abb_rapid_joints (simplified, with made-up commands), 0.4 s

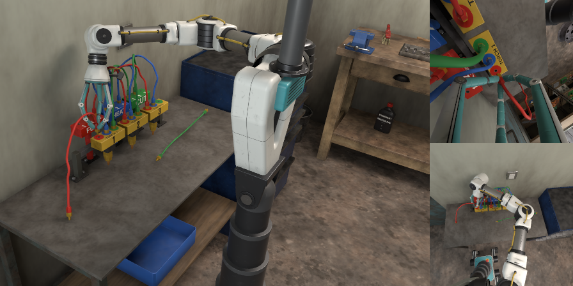R joints 83 28 -85 83 103 -83 -69, 606 -32 197, -19 32 -93, -50 78 37, 7, tips 0 -11 195, 8 4 199, -9 3 199. Torso joints 441. Base. Camera -290 876 929, 38 -76 -53, -87 -49 8
MoveAbsJ [83.3,28.4,-84.8,83.2,103.5,-82.5,-69.4], v10, fine, tool0;
g_MoveTo 7.3;
Set_thumb [0.0,-11.4,195.3];
Set_index [8.0,4.2,198.9];
Set_middle [-9.3,3.1,199.0];
Set_torso [440.9];
Set_base [0.0,0.0,0.0];

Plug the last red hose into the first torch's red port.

MoveAbsJ [83.6,30.8,-85.7,86.3,103.2,-79.7,-69.1], v40, fine, tool0;
g_MoveTo 26.9;
Set_thumb [0.0,4.7,189.2];
Set_index [-23.9,-13.9,181.6];
Set_middle [23.4,-13.7,181.6];
Set_torso [438.2];
